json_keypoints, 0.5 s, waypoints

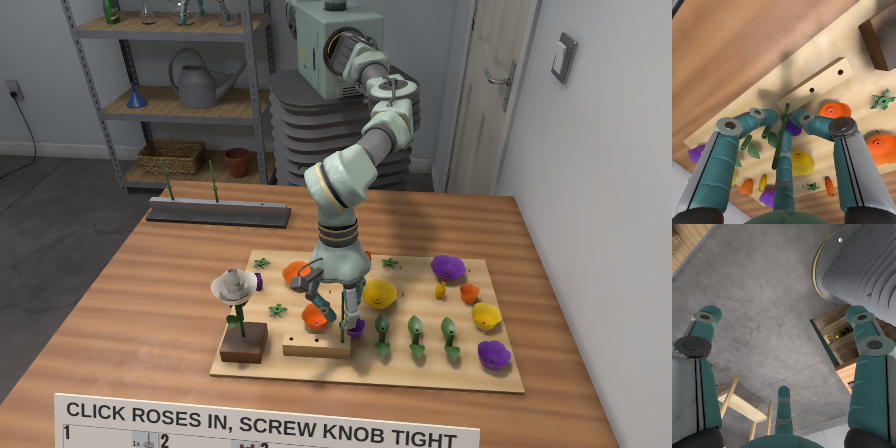R 348 -399 343, 0 0 -100, 0 100 0, 142, tips 0 -82 147, 71 41 147, -71 41 147. L 303 812 105, 0 13 -99, 87 -49 -6, 19, tips 0 18 146, 15 -9 147, -15 -9 147. Base. Camera 492 1307 672, -28 -76 -58, -94 34 0
{"right": {"points": [348.3, -399.0, 463.5, 348.2, -479.9, 343.4, 348.2, -317.8, 343.6], "thumb": [0.0, -81.8, 146.7], "index": [70.7, 40.8, 146.7], "middle": [-70.7, 40.8, 146.7]}, "left": {"points": [303.0, 796.5, 223.6, 320.1, 802.4, 103.3, 286.0, 821.8, 105.8], "thumb": [0.0, 17.7, 146.2], "index": [15.3, -8.6, 146.6], "middle": [-15.4, -8.7, 146.9]}, "base": [0.0, 0.0, 0.000]}

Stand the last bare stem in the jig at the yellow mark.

{"right": {"points": [348.2, -399.0, 463.5, 348.1, -479.8, 343.4, 348.1, -317.7, 343.7]}, "left": {"points": [303.0, 796.5, 223.7, 313.7, 805.9, 103.9, 292.5, 818.0, 105.4], "thumb": [0.0, 9.1, 147.0], "index": [8.1, -4.4, 146.8], "middle": [-7.6, -4.1, 147.1]}}
